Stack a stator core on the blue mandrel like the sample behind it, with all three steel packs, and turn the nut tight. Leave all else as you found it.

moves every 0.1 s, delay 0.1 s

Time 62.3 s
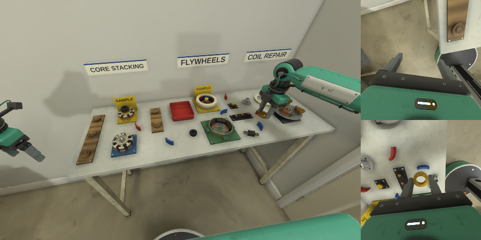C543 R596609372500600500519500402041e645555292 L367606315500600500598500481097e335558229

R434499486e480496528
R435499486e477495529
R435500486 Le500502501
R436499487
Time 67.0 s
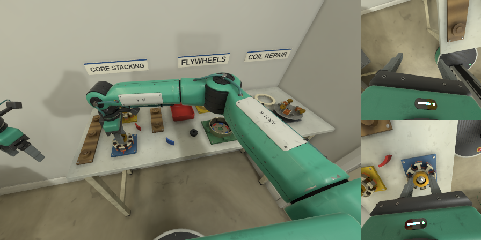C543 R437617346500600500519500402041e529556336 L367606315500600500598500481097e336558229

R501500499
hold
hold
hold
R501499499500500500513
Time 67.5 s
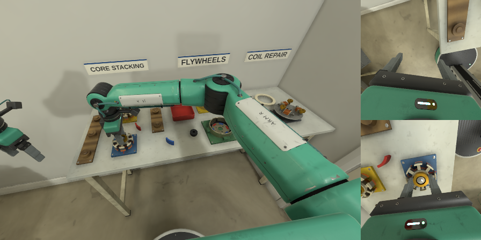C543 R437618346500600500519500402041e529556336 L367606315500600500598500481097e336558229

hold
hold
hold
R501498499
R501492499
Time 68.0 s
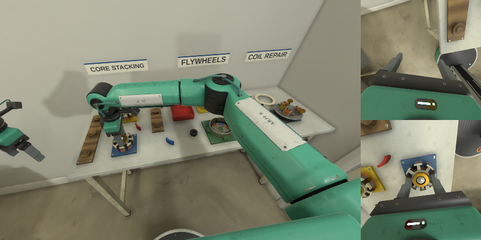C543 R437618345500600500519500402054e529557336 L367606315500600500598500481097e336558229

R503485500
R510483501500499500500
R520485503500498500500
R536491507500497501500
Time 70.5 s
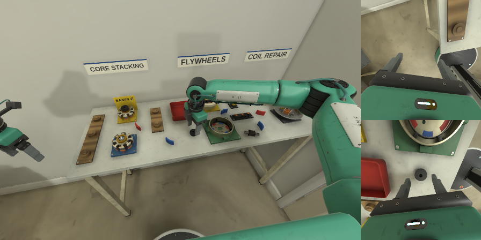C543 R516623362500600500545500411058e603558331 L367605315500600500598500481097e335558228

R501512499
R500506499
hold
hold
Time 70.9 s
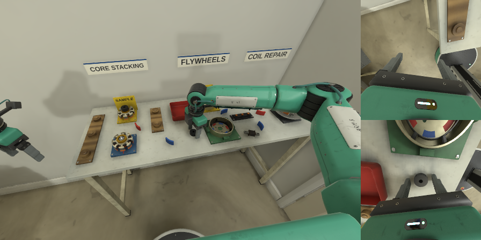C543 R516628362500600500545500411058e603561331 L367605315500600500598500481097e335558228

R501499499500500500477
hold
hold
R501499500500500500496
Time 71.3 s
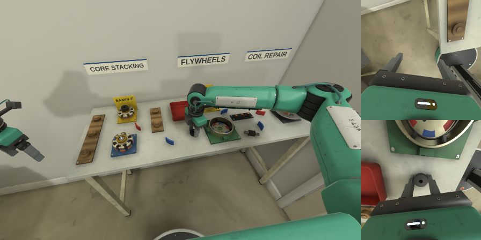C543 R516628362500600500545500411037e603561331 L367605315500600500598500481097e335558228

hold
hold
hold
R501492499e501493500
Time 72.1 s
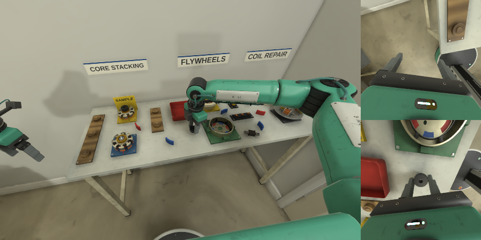C543 R515620361500600500548500412037e602557331 L367605315500600500598500481097e335558228

R468472492500470500500
R457484489500461500500
R450493488500457501500
R446498487500455501500
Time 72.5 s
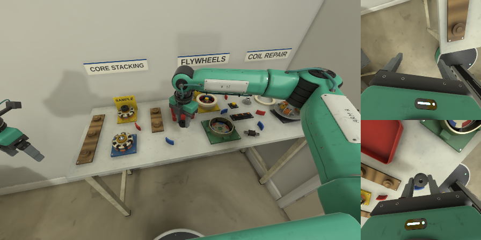C543 R500610359501600500583500444037e592552335 L367605315500600500598500481097e335558228

R446499487500455501500e447500511
R446499486500455500500e447499508
R447499486501455500500e447501505
R446499486501454501500e448502502
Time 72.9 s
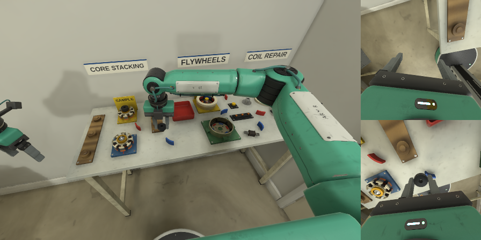C543 R477610354501600500600499506037e571552340 L367606315500600500598500481097e335558228

R447499487500455501500
R447498487500455501500
R448499487500455501500
R453499489501458501500
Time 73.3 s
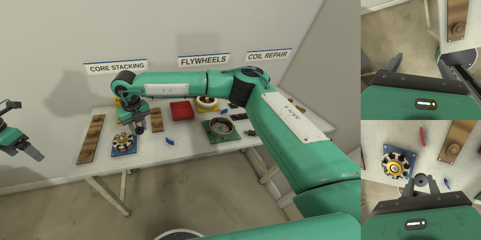C543 R454610349500600500575500566037e549553340 L367605315500600500598500481097e336558228

R460499490501462501500
R472498493501472500500
R484498495500482500500
R494498498500492501500
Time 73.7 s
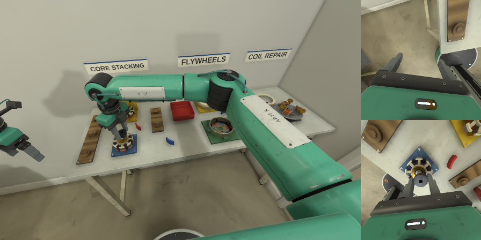C543 R439610346501600500535500594037e532554337 L367605315500600500598500481097e336558229

R499498499
hold
hold
R501500498
R501501498
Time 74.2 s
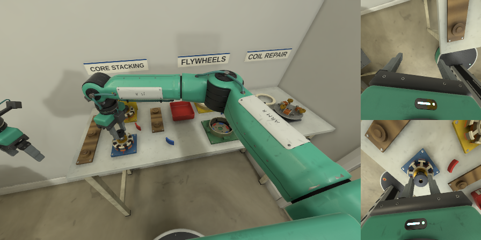C543 R437610346500600500532500595037e530554336 L367605315500600500598500481097e336558229

R501502499
R501503499
R501504499
R501504499
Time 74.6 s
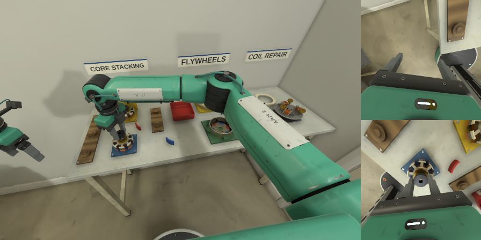C543 R437611345500600500532500595037e530555336 L367605315500600500598500481097e336558229

R501504499
R501503499
hold
hold
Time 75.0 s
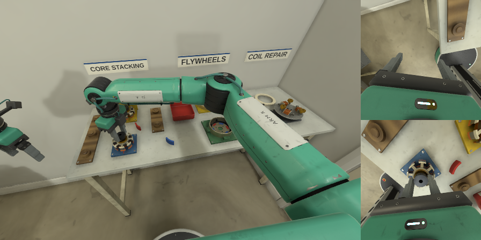C543 R437613345500600500532500595037e530556336 L367605315500600500598500481097e336558229

R501500499500524500500
R501500499500549500500
R501500499500561500500
R501500499500561500500
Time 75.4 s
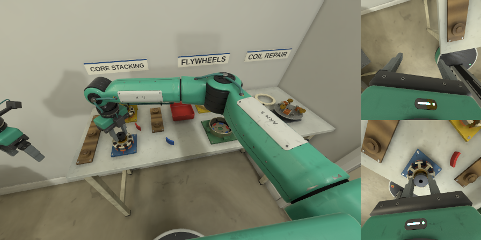C543 R437613346500600500562500579037e530556336 L367605315500600500598500481097e336558229

R501500499500561500500
R501500499499561500500
R501500499499561500500
R501500499500561500500
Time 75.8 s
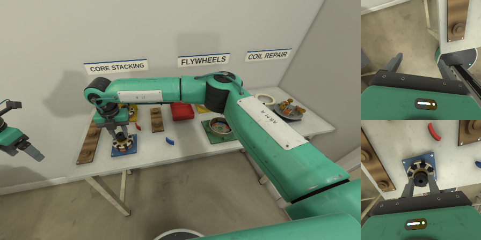C543 R437613346500600500600500502037e530555336 L367605315500600500598500481097e336558229

R501500499500561500500
R501500499500561500500
R501500499500561500500
R501500499500562500500
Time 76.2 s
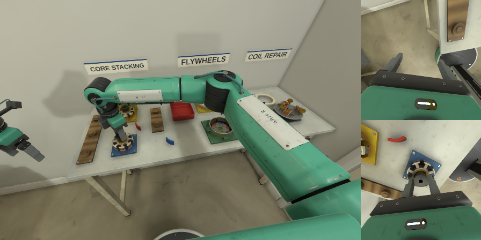C543 R437613346500600500565500424037e529554336 L367605315500600500598500481097e336558229

R501500499499561500500
R501500499499561500500
R501500499500562500500
R501500499500561500500
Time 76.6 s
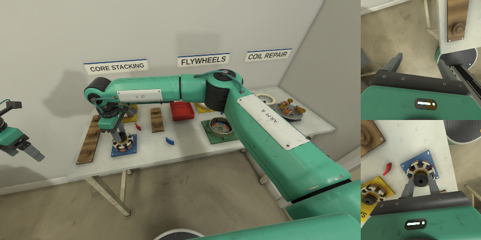C543 R437613346500600500481500402037e529553336 L367605315500600500598500481097e336558229

R501500499500561500500
R501500499500562500500
R501500499499561500500
R501500499499561500500
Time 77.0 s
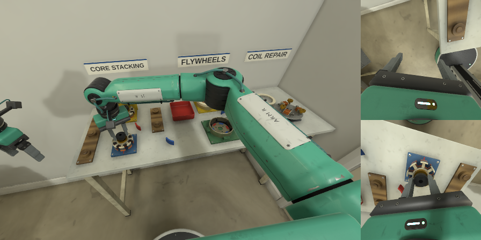C543 R437613346500600500412500453037e529552336 L367605315500600500598500481097e336558229

R501500499500562500500
R501500499500562500500
R501500499500561500500
R501500499500561500500
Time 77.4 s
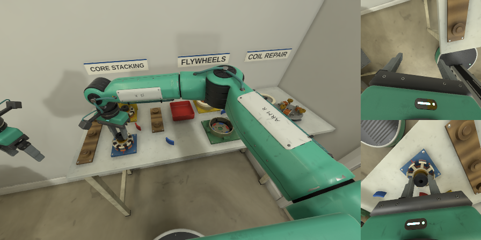C543 R437613346500600500408500540037e529550336 L367605315500600500598500481097e336558229

R502500499500561500500
R502500499500557500510
R502500499499537500500
hold
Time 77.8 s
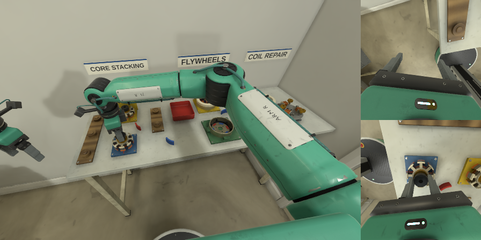C543 R437614345500600501471499596041e529548335 L367605315500600500598500481097e336558229

R501499499500503500500
hold
hold
R501498500
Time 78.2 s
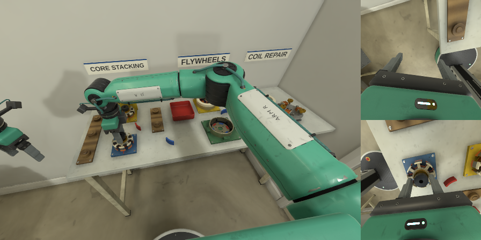C543 R437614345500600500484500599047e529548335 L367605315500600500598500481097e336558229

hold
hold
R501499499500475500500
R501499499500450500500
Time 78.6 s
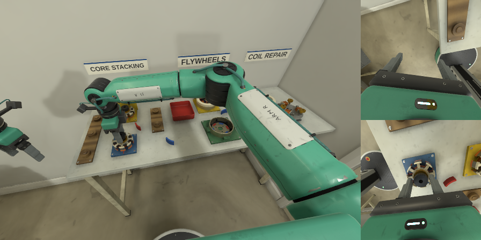C543 R437614345500600500483500599047e529548335 L367605315500600500598500481097e336558229

R501499499500439500500
R501499499500438501500
R501499499500438501500
R501499499501439500500
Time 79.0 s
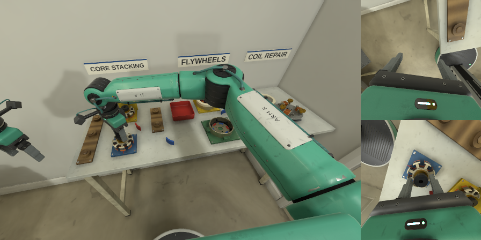C543 R437614345500600500418500557047e529550336 L367605315500600500598500481097e336558229

R501499499501439500500
R501499499500439500500
R501499500500439501500
R501499499500438501500
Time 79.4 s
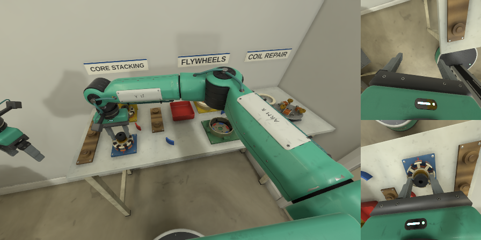C543 R437614345501600500404501472047e529552336 L367605315500600500598500481097e336558229

R502499499500438500500
R501499499500438500500
R501499499500439500500
R501499499500439501500
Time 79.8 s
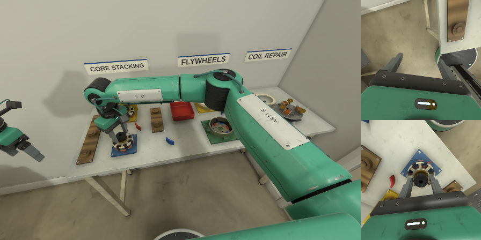C543 R437614345500600500462500407047e529553336 L367605315500600500598500481097e336558229

R501498499500439501500
R501498499501438501500
R501499499501438500500
R501499499500439500500
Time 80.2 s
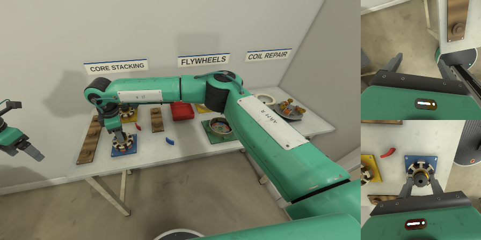C543 R437613345500600500549500413047e530554336 L367605315500600500598500481097e336558229

R501499499500438500500
R501499499500438500500
R501499499500439500500
R501499499500438500500
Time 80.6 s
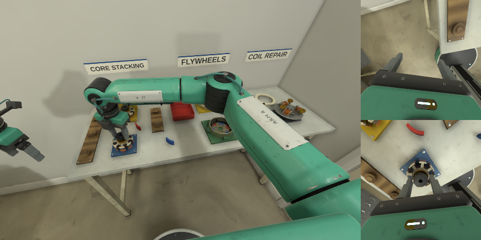C543 R437613345500600500599500483047e530555336 L367605315500600500598500481097e336558229

R501499500500438500500
R501499500500438500500
R501499499500438500500
R501499499500443501487
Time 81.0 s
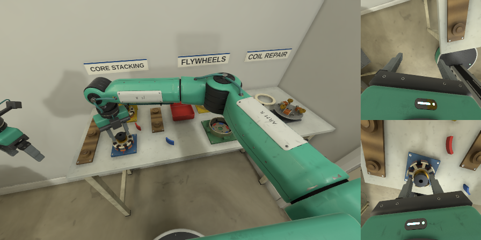C543 R437613345500600500574500567047e529556336 L367605315500600500598500481097e336558229

R501499499500463501500
R502499499501486500500
hold
R501499499500500500500
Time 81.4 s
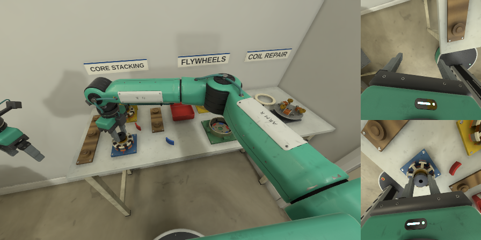C543 R437613345500600500528500596037e530556336 L367605315500600500598500481097e336558229

R501499499500500500496
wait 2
R501499499500525500500
R501499499500550500500
R501499499500561500500
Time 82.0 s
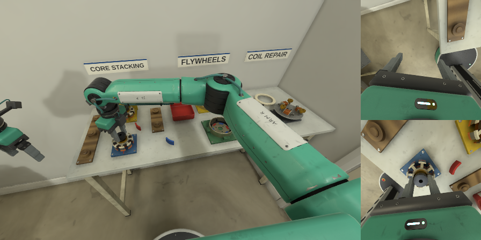C543 R437613345500600500540500592037e529556336 L367605315500600500598500481097e336558229

R501499499500562500500
R501499499500562500500
R501499499500562500500
R501499499500561500500
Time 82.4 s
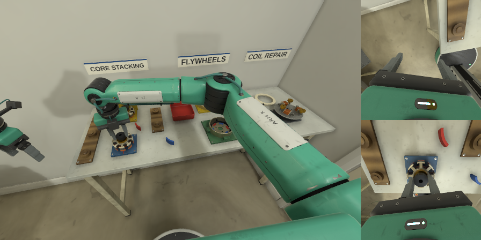C543 R437614345500600500597500526037e529556336 L367605315500600500598500481097e336558229

R501499499499562500500
R501499499499561500500
R501499499500561500500
R501499499500562500500
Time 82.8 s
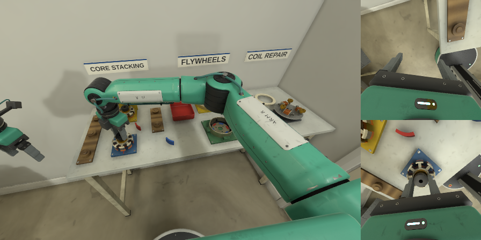C543 R437614345500600500581500441037e529555336 L367605315500600500598500481097e336558229

R501499499500562500500
R501499499500561500500
R501499499500561500500
R502499499500561500500
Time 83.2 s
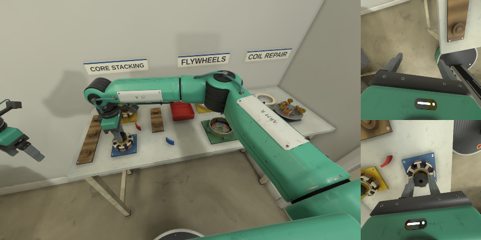C543 R437614346500600500504500400037e529554336 L367605315500600500598500481097e336558229

R502499499500562500500
R502499499500562500500
R501499498499561500500
R501499498499562500500e497496499
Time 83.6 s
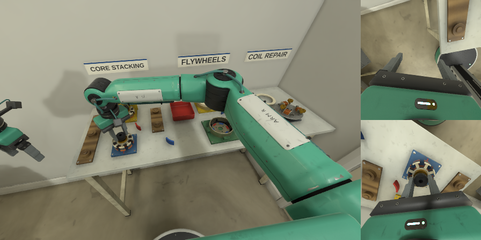C543 R437614346500600501425500434037e530553336 L367605315500600500598500481097e336558229

R501499498500562500500
R501499498500561500500
R501499498500562500500
R501499499500562500500
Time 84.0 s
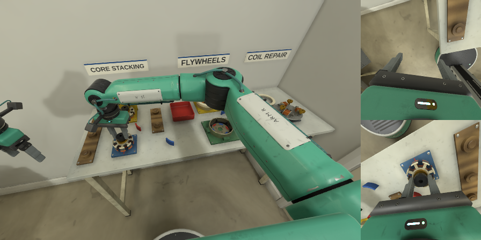C543 R437615345500600500401500517037e529552336 L367606315500600500598500481097e336558228

R501499499499562500500
R501499499500561500500
R501499499500557500510
R501499499500537500500
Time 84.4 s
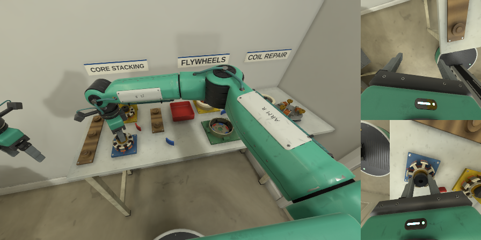C543 R437615346500600500452500588037e529550335 L367606315500600500598500481097e336558228

R502499499500514500500
hold
hold
hold
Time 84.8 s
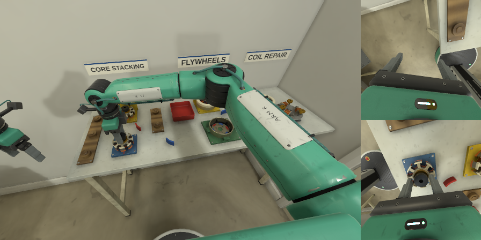C543 R437615345500600500483500599047e529549335 L367606315500600500598500481097e336558229

R501499499500475500500
R501499499500450500500
R501499499500440500500
R501499499500439501500
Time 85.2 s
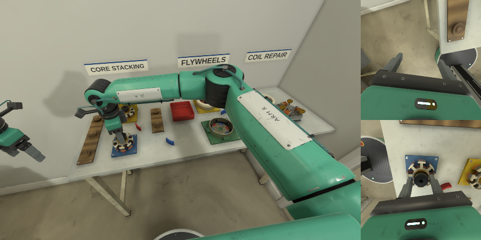C543 R437615345500600500450500587047e529550336 L367606315500600500598500481097e336558229

R501499499500438501500
R501499499500438500500
R501499499501439500500
R501499499501439500500
